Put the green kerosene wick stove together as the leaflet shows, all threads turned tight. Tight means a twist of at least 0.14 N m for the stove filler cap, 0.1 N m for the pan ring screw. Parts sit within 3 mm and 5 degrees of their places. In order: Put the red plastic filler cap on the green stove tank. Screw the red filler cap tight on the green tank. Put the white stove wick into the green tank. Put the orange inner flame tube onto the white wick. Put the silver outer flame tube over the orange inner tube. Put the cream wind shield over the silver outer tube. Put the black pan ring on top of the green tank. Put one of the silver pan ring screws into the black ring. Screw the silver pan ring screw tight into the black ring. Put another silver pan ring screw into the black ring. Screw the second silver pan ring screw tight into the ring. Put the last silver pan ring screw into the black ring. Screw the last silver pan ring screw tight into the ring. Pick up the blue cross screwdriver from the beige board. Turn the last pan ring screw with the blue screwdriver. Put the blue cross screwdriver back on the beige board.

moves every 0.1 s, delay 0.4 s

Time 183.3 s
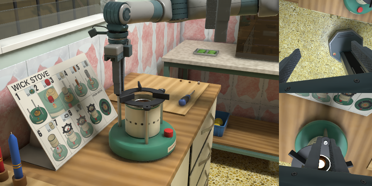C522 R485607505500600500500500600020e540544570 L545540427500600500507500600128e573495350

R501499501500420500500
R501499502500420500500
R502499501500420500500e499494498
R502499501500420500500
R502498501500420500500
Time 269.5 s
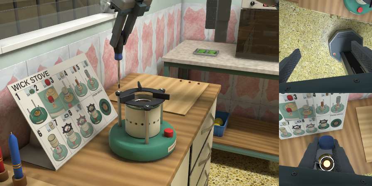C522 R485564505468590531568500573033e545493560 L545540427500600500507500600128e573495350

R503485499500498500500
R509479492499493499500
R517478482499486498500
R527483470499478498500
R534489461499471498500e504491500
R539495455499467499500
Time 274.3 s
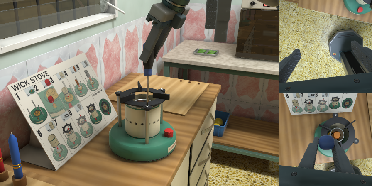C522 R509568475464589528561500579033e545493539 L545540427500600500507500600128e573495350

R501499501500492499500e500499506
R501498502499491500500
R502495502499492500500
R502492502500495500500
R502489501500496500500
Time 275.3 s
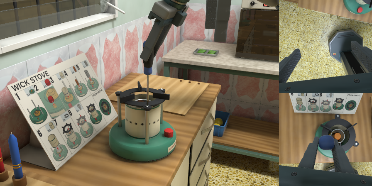C522 R508566475463590524553499585033e546491542 L545540427500600500507500600128e573495350

hold
hold
R502491502
R503484505501499499500
R508481517504496496500
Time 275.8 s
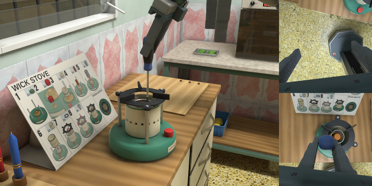C522 R508564475462590523552500585033e546490542 L545540427500600500507500600128e573495350

R515485533508492492500
R523495553513487487500e501494532
R529504568516484483500e500499541
R533512577518482479500e500503545
R534518580518480477500e505497544
R535523579518479475500e505499542
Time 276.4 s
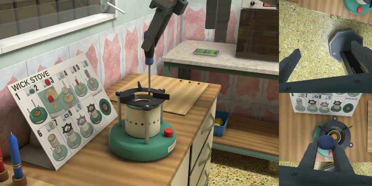C522 R511559480465590526548493588033e547487548 L545540426500600500507500600128e573495350

R535526578518479474500e505501540
R535530577517479473500e505502535
R534533576516479472500e503509534
R533537574515479471500e500517534
R532541572514479470500e496528532
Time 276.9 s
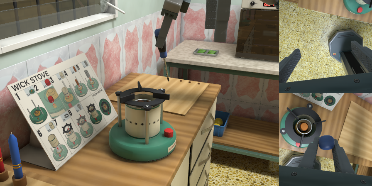C522 R522565508482590539518464592033e549486565 L545540427500600500507500600128e573495350

R531546569513480469500
R529549566512480468500
R528552563511481468500
R527555560509482468500
R526558556508483467500
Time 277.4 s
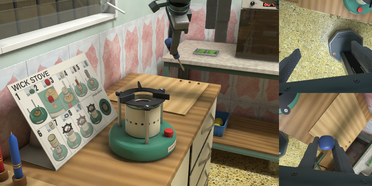C522 R536580538503583555472448581033e550492578 L545540427500600500507500600128e573495350

R525561553507483467500
R523563550506484467500e493558507
R523564548505485467500
R521565546504487468500
R520565543504488469500
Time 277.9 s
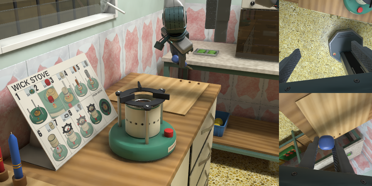C522 R546602561523570568434460563033e547512587 L545540427500600500507500600128e573495350

R517564536503490474500
R513562527502493481500
R509557516501495488500
R505551509
R503539504
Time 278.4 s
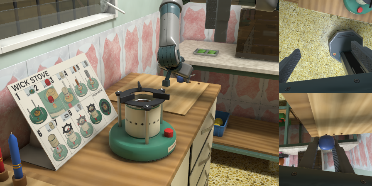C522 R553625576536555575414488550033e546535589 L545540427500600500507500600128e573495350

R502528502
R501518500
R501513500
R501508500
hold
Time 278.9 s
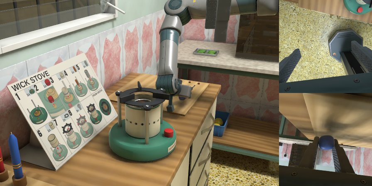C522 R556645582540548578411500545033e546551585 L545540427500600500507500600128e573495350

hold
hold
R501500501499500500525
hold
hold
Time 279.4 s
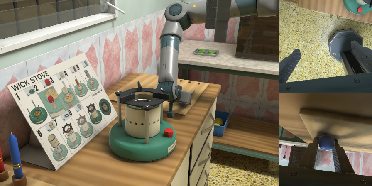C522 R556649582539549578411500545033e546554585 L545540427500600500507500600128e573495350

hold
R501496500
R501490500
R501480500
R501471501499500501500
R501463500496500502540
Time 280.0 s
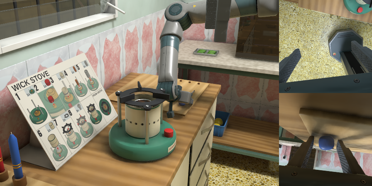C522 R556649582539549578411500545058e546554585 L545540427500600500507500600128e573495350

R500459500491500505540
R500457498485501507530
R499456497479501510500
R499456496475501512500
R499457495472500513500
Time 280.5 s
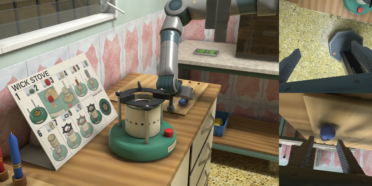C522 R556639582538553576410500545098e547545590 L545540427500600500507500600128e573495350

R499462495474500512500
R499469496479500510500
R499479497486500507500
R500488498
hold
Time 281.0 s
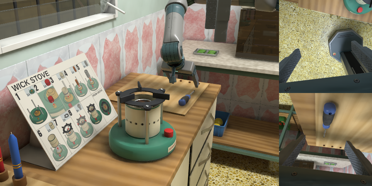C522 R555624580529576558411500545100e559526612 L545540427500600500507500600128e573495350

R501497499
hold
hold
hold
hold
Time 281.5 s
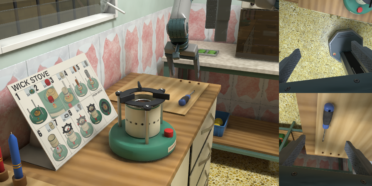C522 R555618579522586545411500545100e566522620 L545540427500600500507500600128e573495350

hold
hold
hold
hold
hold
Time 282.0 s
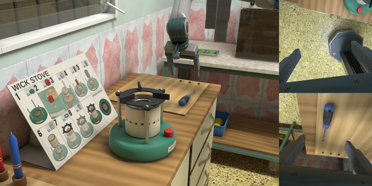C522 R555617579522586545411500545100e566522620 L545540427500600500507500600128e573495350

hold
hold
hold
hold
hold
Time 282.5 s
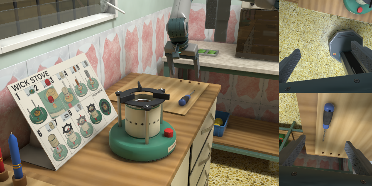C522 R555617579522586545411500545100e566522620 L545540427500600500507500600128e573495350

done
